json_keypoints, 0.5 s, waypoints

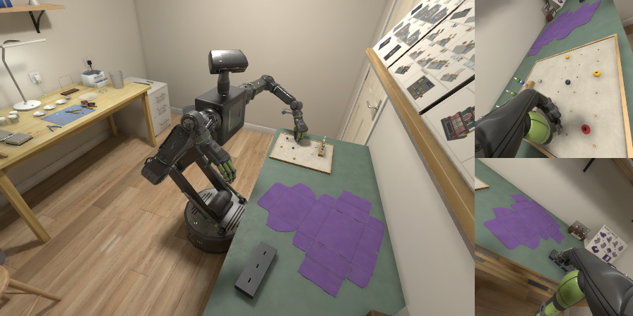R 255 -440 251, 0 0 -100, 100 0 0, 96, tips 15 -12 123, 21 106 124, 4 106 125, -13 107 122, -28 104 102. L 399 347 25, 0 0 -100, -73 69 0, 8, tips 15 -34 124, 24 -58 125, 7 -57 126, -10 -40 60, -21 -40 55. Base. Camera 588 -1036 835, -32 73 -60, 89 45 6
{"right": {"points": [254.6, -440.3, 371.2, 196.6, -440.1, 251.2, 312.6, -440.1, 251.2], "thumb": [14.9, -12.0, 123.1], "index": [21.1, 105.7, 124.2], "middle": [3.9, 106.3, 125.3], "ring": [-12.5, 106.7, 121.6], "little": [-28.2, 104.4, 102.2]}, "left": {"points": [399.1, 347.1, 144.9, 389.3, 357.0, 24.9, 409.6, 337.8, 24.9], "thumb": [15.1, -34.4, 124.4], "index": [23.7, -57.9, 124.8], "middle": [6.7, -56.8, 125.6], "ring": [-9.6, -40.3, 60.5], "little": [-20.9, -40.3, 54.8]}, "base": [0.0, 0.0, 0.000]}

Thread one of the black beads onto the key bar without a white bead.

{"right": {"points": [254.7, -440.3, 371.2, 196.6, -440.2, 251.2, 312.6, -440.2, 251.1]}, "left": {"points": [404.7, 346.3, 166.0, 397.3, 352.9, 46.0, 411.9, 339.2, 46.0], "thumb": [15.8, -44.0, 121.7], "index": [23.1, -55.1, 123.9], "middle": [6.5, -51.7, 123.5], "ring": [-9.6, -41.2, 57.6], "little": [-21.2, -41.1, 52.0]}, "base": [0.1, -0.2, 0.000]}
